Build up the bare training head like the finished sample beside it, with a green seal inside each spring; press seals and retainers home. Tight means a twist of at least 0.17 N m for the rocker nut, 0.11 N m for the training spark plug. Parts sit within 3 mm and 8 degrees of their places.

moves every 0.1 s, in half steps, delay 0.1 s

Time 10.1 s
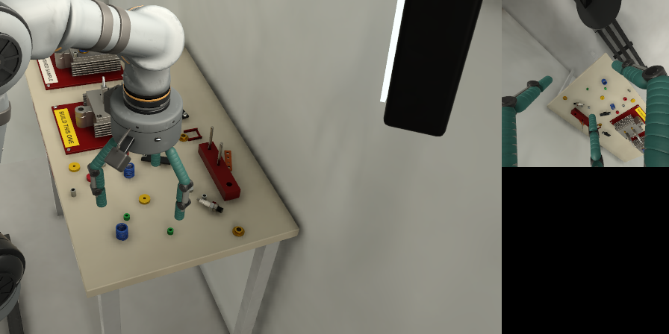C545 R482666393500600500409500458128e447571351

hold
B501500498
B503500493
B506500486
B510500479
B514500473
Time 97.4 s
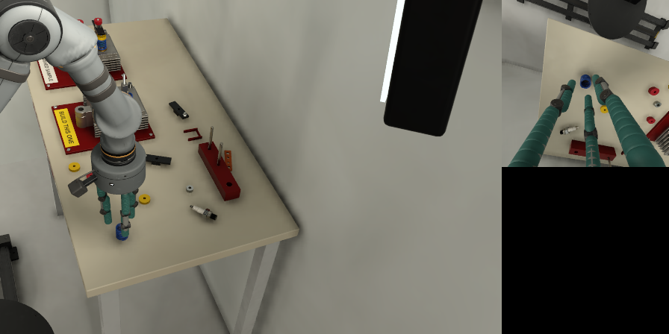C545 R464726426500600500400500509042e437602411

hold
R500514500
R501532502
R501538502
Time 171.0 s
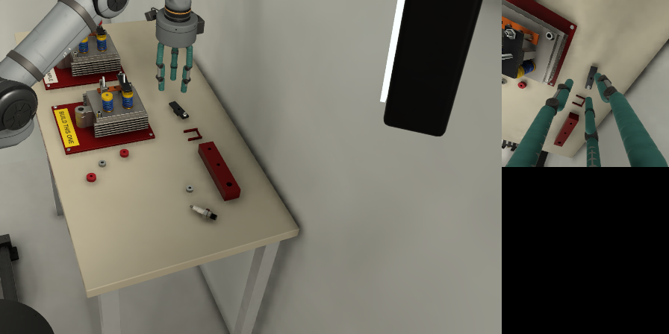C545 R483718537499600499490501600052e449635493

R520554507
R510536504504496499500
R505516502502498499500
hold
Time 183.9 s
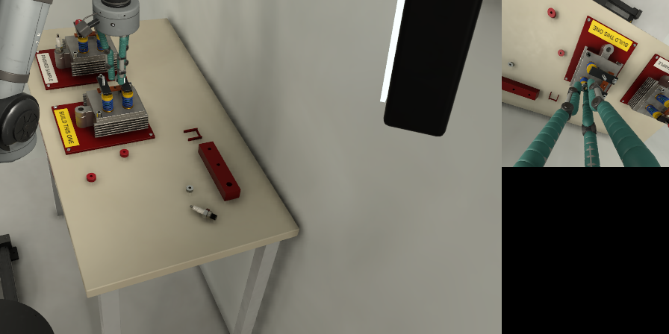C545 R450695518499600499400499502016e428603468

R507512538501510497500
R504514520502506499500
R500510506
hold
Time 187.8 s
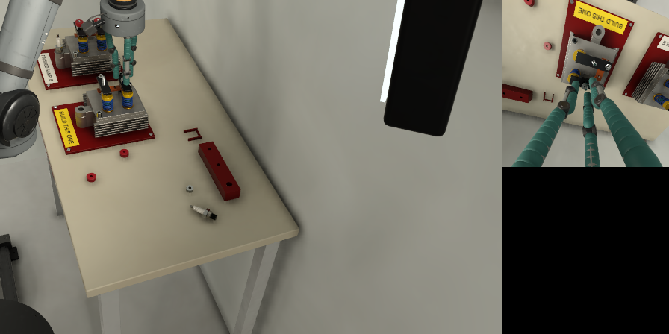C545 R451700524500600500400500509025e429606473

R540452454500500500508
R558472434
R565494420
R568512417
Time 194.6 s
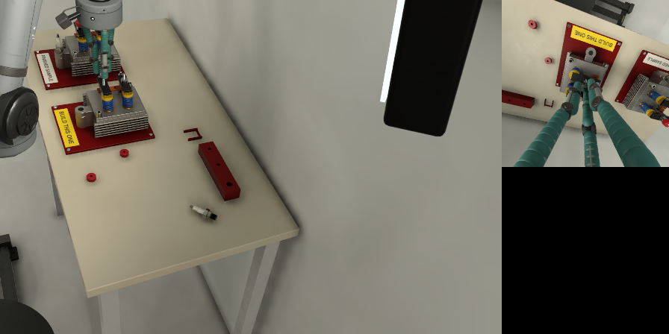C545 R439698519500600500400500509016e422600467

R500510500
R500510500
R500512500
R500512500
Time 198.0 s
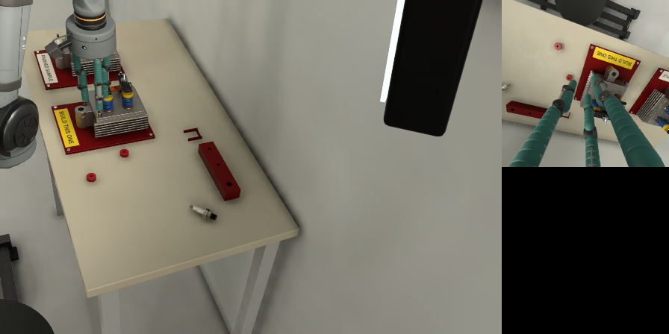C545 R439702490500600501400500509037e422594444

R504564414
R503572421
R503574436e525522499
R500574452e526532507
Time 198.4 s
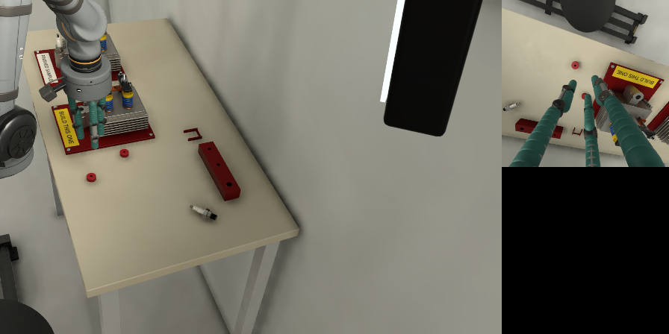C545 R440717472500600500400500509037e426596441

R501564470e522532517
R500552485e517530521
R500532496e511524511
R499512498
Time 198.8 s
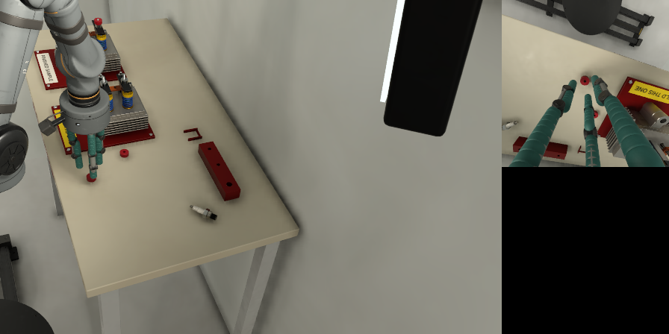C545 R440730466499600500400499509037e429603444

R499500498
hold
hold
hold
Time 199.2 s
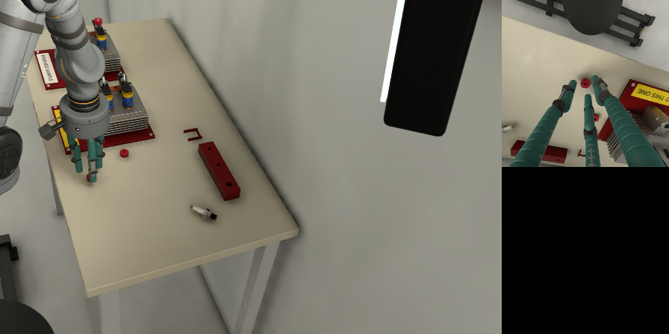C545 R440731466500600500400500509037e429603444

R500512500
R501524502e505520507
R501528502
R499520498
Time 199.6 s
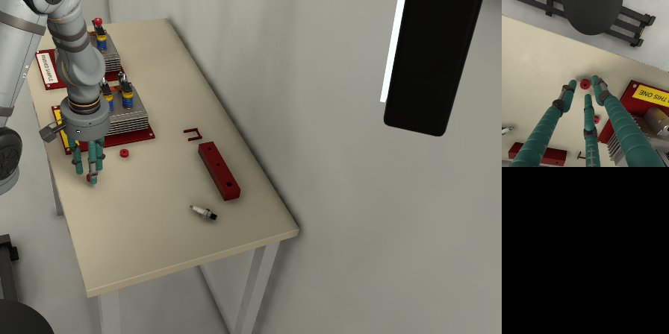C545 R440734466500600500400500509037e430606446

R499512498
R500504500
hold
R500500500499500498479
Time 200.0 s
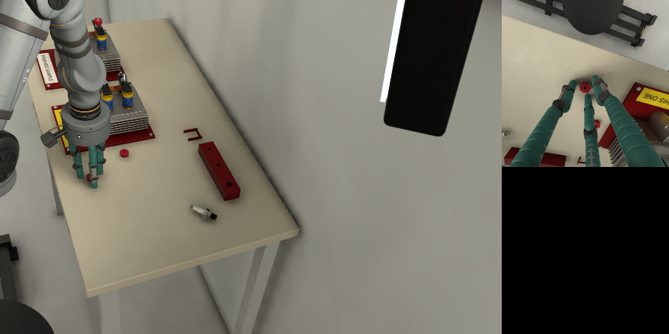C545 R440736466500600500400500509037e431607447

R500500500
R500500500500500500500
hold
hold
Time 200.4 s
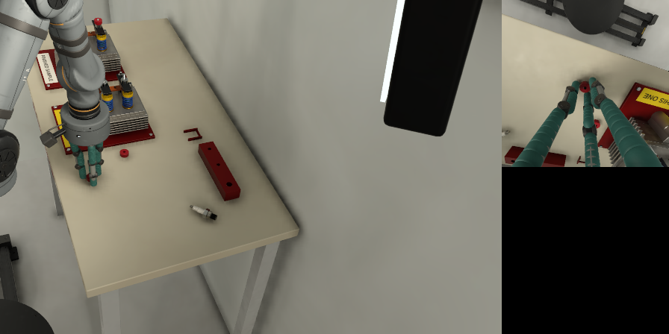C545 R440736466500600500400500509022e431607447

hold
hold
R500498500
R500494500
R501478502
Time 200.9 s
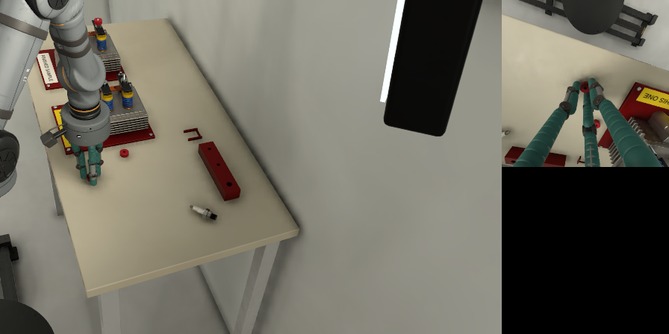C545 R440736466500600500400500509021e431607446

R500458506
R502438516
R504426533
R509422555
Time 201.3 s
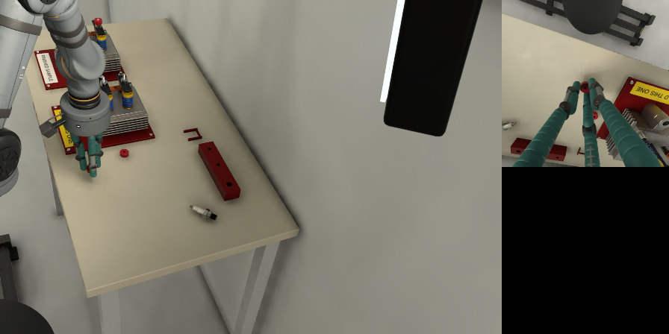C545 R441725468500600500400500509021e427600440

R512424573
R514430585
R517438592
R518444598
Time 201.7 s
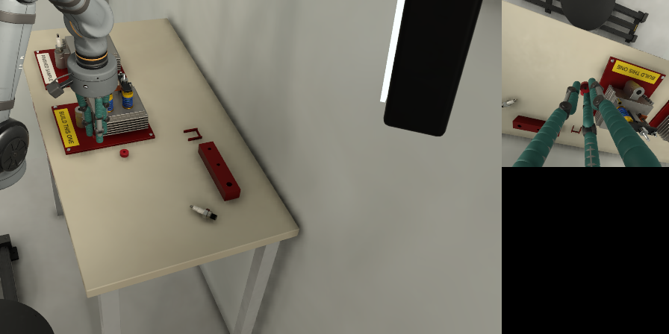C545 R443710484500600500400500509021e426598444

R517450601
R518456605
R518462605
R518470598
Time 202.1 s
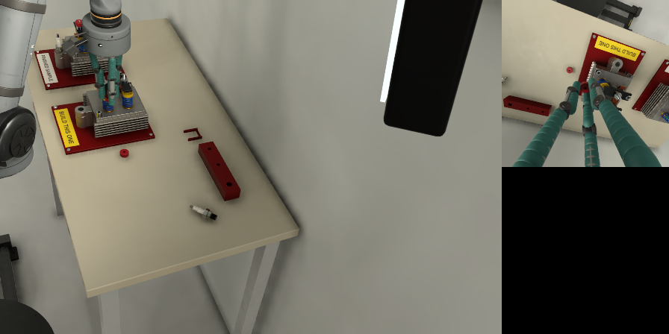C545 R447700502500600499400500509021e427600454

R516480588
R511492571
R507502551
R505506528
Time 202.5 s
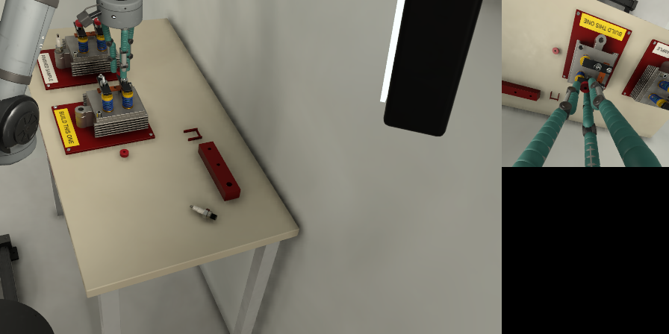C545 R450695521500600499400500509021e429605469

R504508509
hold
R499502498
hold
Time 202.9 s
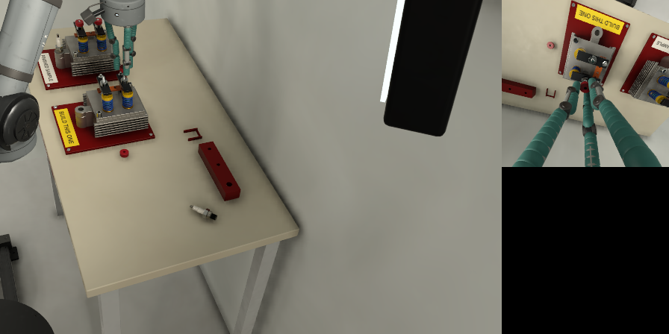C545 R451697524500600500400500509021e429607472

hold
hold
R500504500
R500506500
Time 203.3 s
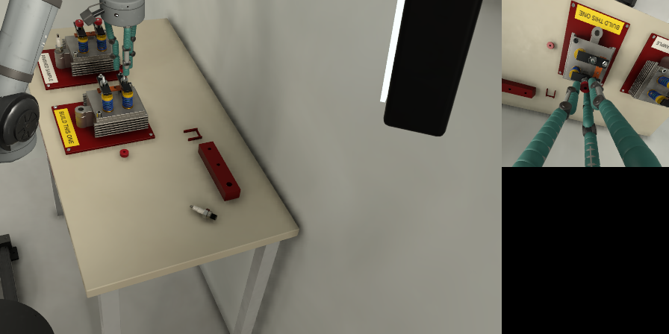C545 R451697525500600500400500509021e429607472

R499510498
R497512499
R500512500
R500510500
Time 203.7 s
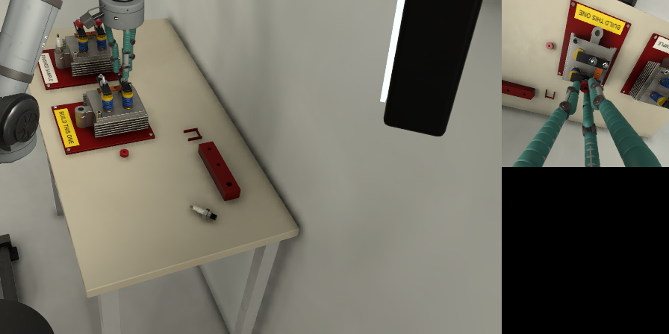C545 R450699524500600500400500509021e430607472

R500512500
R500512500
R500512500
R500510500
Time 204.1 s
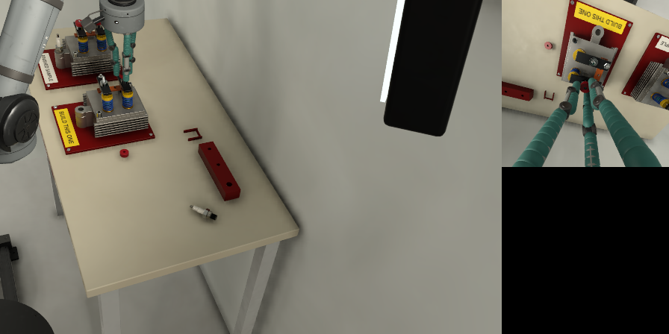C545 R451702524500600500400500509021e430608473

R500510500
R500500500
hold
hold
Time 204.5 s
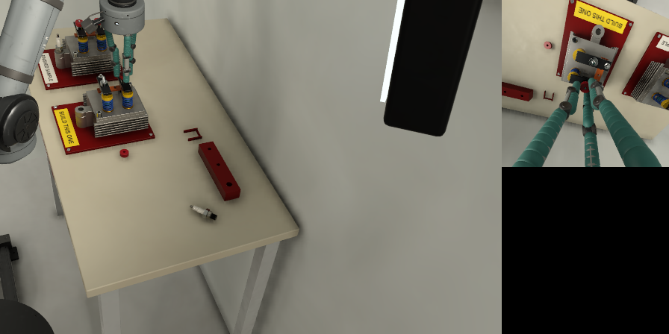C545 R451702524500600500400500509021e430608473

hold
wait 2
R500500500500544500500
R500500500500586500500
R500500500500602500500
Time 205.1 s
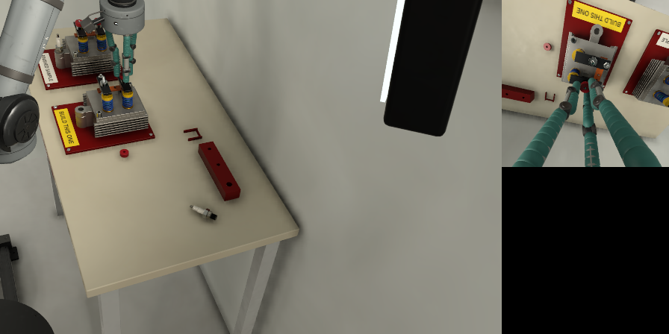C545 R451702524500600500405500530021e430608473

R500500500500604500500
R498500501500604500500
R498500501500604500500
R498500501501604502500
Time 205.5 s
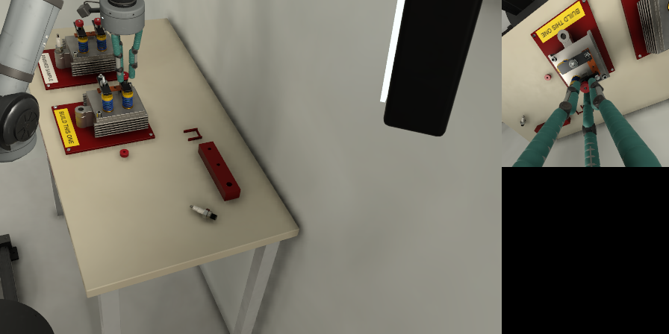C545 R451702524500600499452501588021e430608474

R498500501500604500500
R498500501500604500500
R498500501500604500500
R500500500500606500500
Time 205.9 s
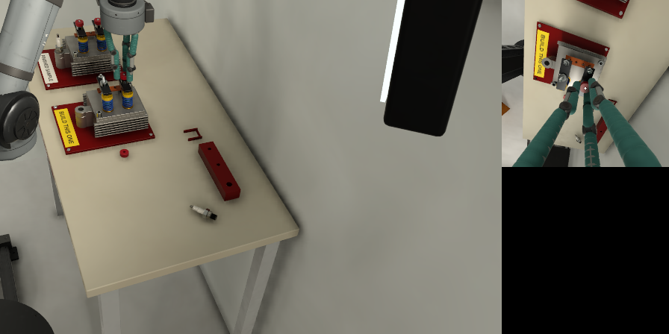C545 R451702524500600499527501596021e429607474

R500500500500604500500
R501500502500604500500e501502497
R501500502500604500500
R501500502500604500500
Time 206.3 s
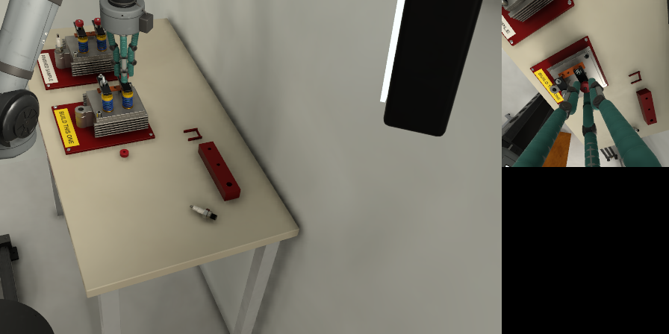C545 R450702524500600499587500550021e430607474

R501500502500604500500
R501500502500604500500
R501500502500598500500
R501500502500562500500
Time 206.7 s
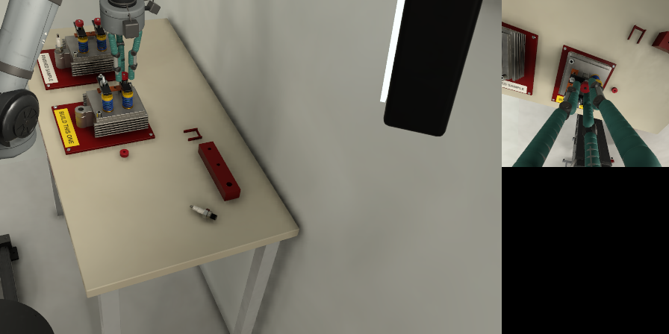C545 R450702524500600500597500476021e429606474

R501500502500524500500
hold
hold
R501500502500498500510
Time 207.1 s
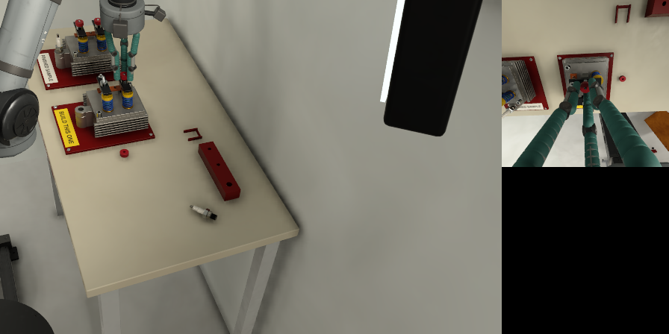C545 R450702524500600500591500458021e429606474

R501500502500498500508
hold
R499502498500500500500
R499500498500494500500
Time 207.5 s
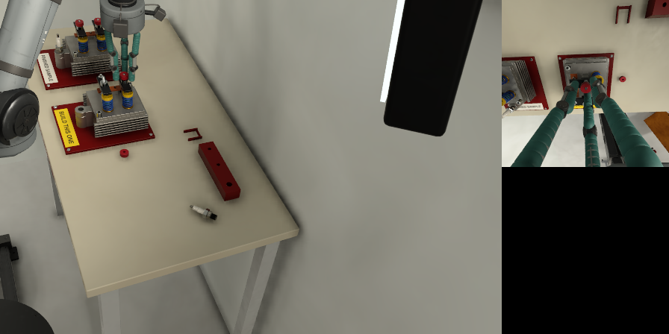C545 R450702525500600500591500458029e429606475

R499500498500456500500
R500500500500416500500
R500500500500398500500
R500500500500394500500
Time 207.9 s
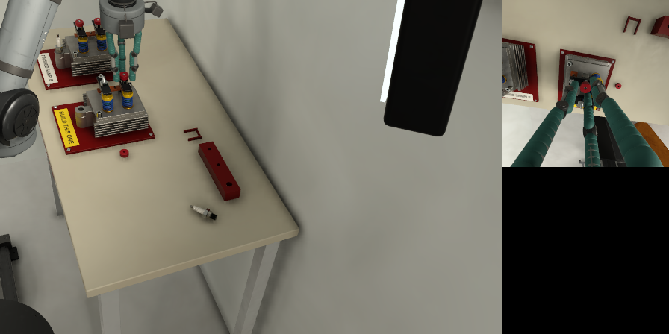C545 R450702524500600500600500498029e429606474

R500500500500392500500
R502500499500392500500
R502500499500394500500e504508494
R500500500500394500500
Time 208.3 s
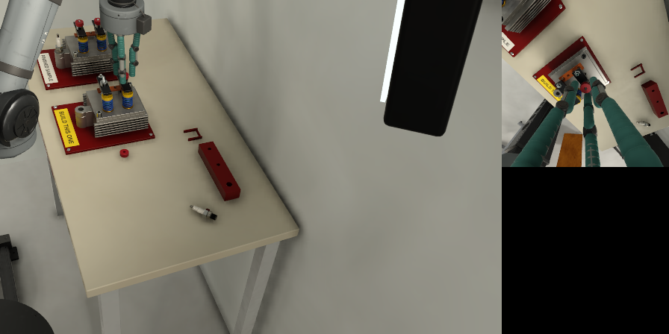C545 R450702524500600499572500570029e429607474

R500500500500394500500
R500500500501394502500
R500500500501394502500
R500500500500394500500
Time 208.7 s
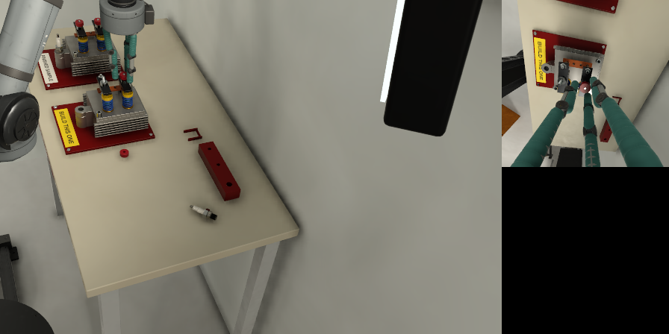C545 R450702524500600500501500600029e430608473

R500500500500394500500
R498500501500394500500
R500500500500394500500
R500500500500394500500
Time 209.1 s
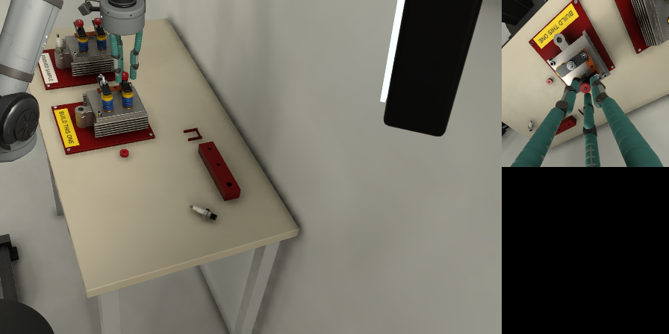C545 R450702525500600500430500571029e430608473

R500500500500394500500
R500500500500392500500
R500500500500394500500
R500500500500394500500
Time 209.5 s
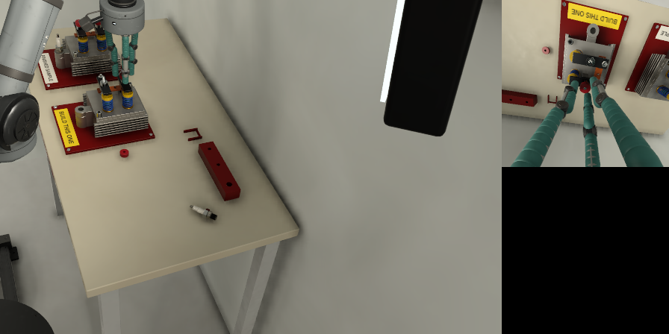C545 R450702524500600500400500500029e430608473

R500500500500394500500
R500500500500394500500
R500500500500392500500
R500500500500394500500
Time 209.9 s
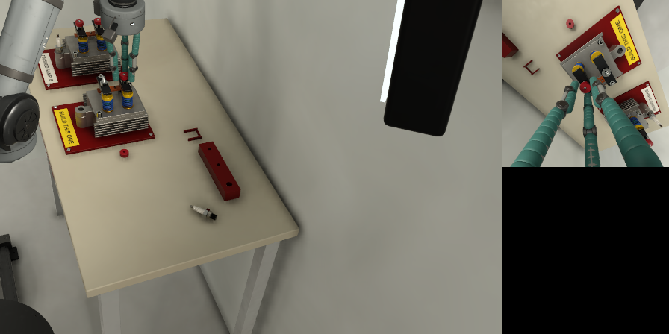C545 R450702524500600500429500429029e430608473

R500500500499394498500
R500500500499400498500
R498500501500436500500
hold
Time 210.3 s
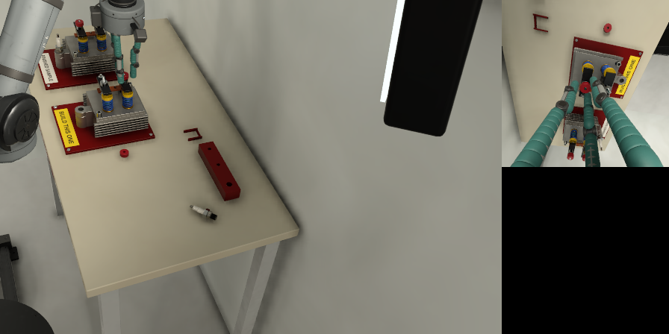C545 R450702524500600499495499400029e430608473

hold
R502500499500500500488
hold
hold
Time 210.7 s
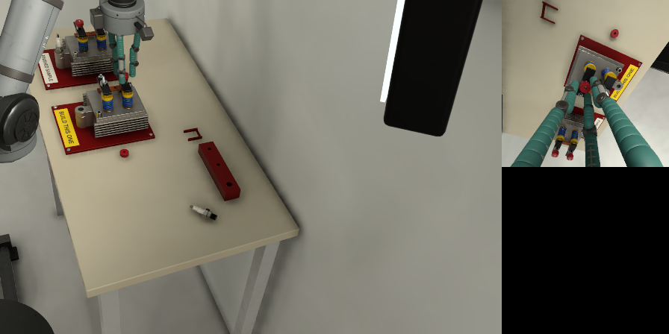C545 R450702524500600500500500400025e430608473

hold
hold
hold
R498500501500508500500
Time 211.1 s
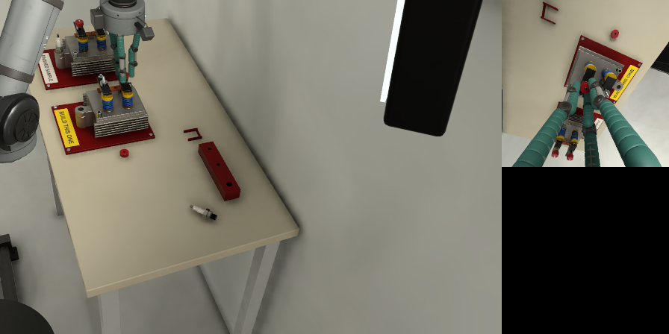C545 R451702524500600500499500400021e430608473

R498500501500544500500e503508497
R498500501500584500500
R500500500500604500500
R500500500500606500500
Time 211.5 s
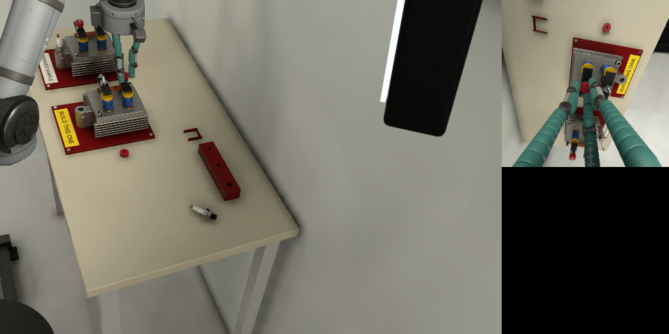C545 R451702524500600499459500409021e430609473

R500500500500606500500
R500500500500608500500
R500500500500606500500
R500500500500606500500
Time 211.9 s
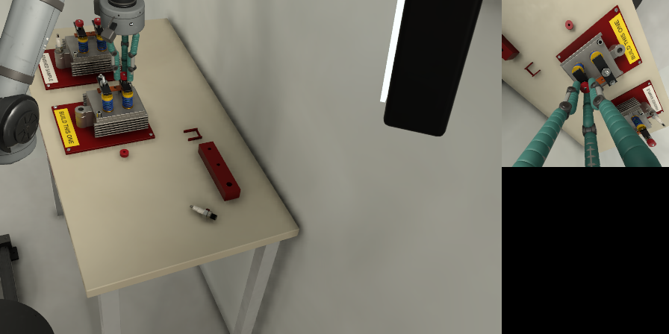C545 R450702524500600499406500465021e430609473

R500500500500608500500
R500500500500608500500
R501500502500608500500
R501500502500606500500
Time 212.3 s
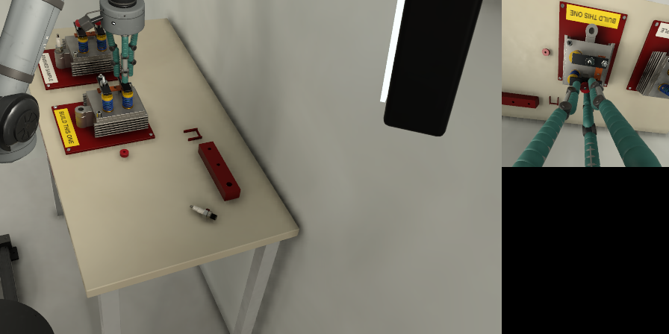C545 R450702524500600499409500542021e430608474

R500500500500606500500
R500500500500606500500
R500500500500606500500
R500500500500606500500
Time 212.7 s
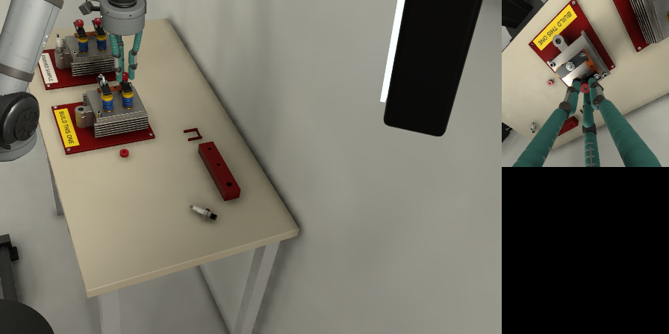C545 R450702524500600500466500594021e430607474

R500500500500608500500
R500500500500608500500e502504499
R500500500500606500500
R500500500500606500500
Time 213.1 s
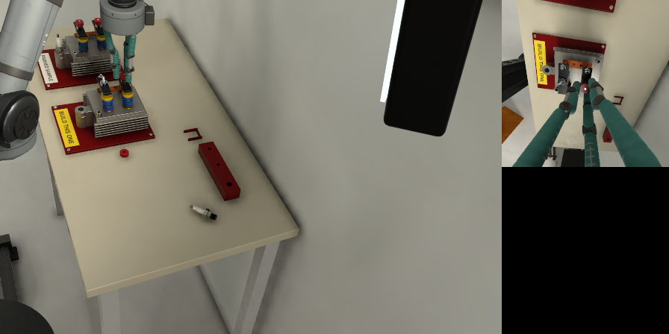C545 R450702524500600500543500590021e430608474

R500500500500606500500
R500500500500606500500
R500500500500608500500
R500502500498608501500
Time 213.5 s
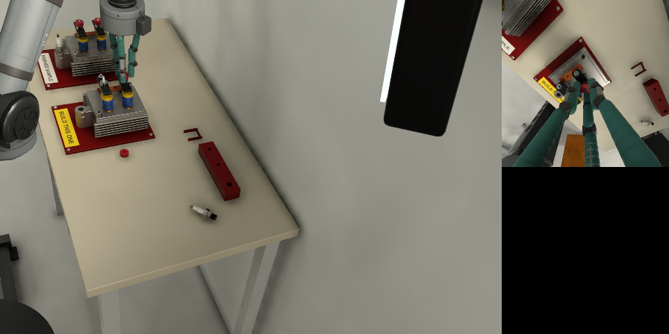C545 R450702524500600500594500533021e429607474

R500502500498606501500
R500502500500598500500
R500500500500562500500
R500500500500524500500
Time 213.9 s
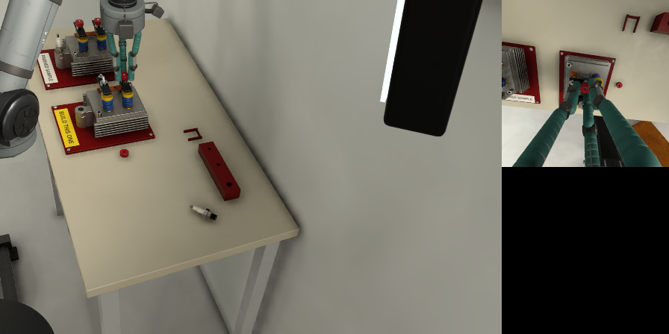C545 R451702524500600500592500462021e429606474

hold
hold
R500500500500500500510
R500500500500500500508
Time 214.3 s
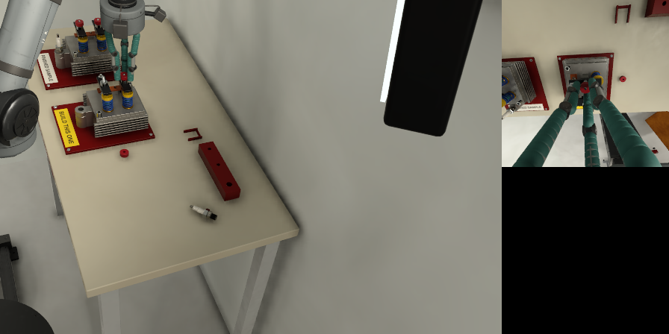C545 R451702524500600500590500457021e429606474

hold
hold
R500500500500492500500
R500500500500456500500
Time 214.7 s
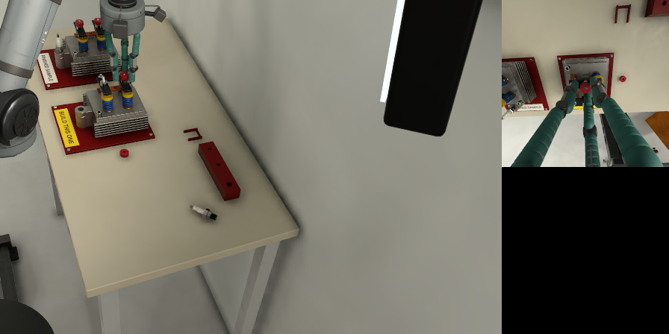C545 R450702524500600500591500458029e429606474

R500500500500416500500
R500500500500396500500
R500500500500392500500
R500500500500394500500
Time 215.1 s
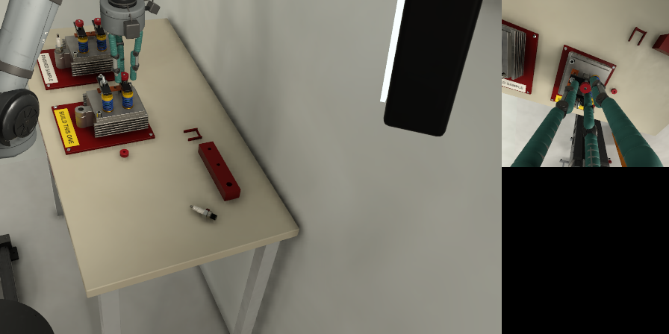C545 R450702524500600500598500517029e429607474

R500500500500394500500e504508494
R500500500500394500500
R499500498500394500500
R500500500500392500500
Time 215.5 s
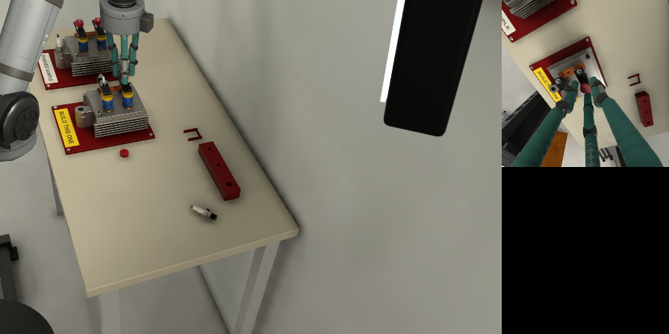C545 R450702524500600499557501582029e430608474

R500500500500392500500
R500500500501394502500
R500500500501394502500
R500500500500394500500
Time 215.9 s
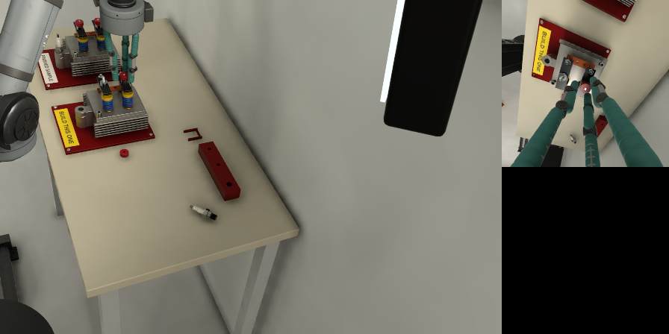C545 R450702524500600500482500598029e430608473

R500500500500394500500
R500500500500394500500
R500500500500394500500
R500500500500392500500
